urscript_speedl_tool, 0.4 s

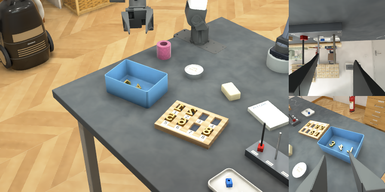R -47 648 1204, 0 49 -87, -100 0 0, 49. L 369 703 754, -72 48 -50, 46 -21 -86, 75. Camera 797, -2 60 80, 100 4 0

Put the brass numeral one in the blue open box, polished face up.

speedl(in_tool([0.083, -0.055, 0.123, 0.40, -0.55, -1.26]), a=5) # right
rq_move(163) # right
speedl(in_tool([0.000, 0.000, 0.000, 0.00, 0.00, 0.00]), a=5) # left
rq_move(0) # left
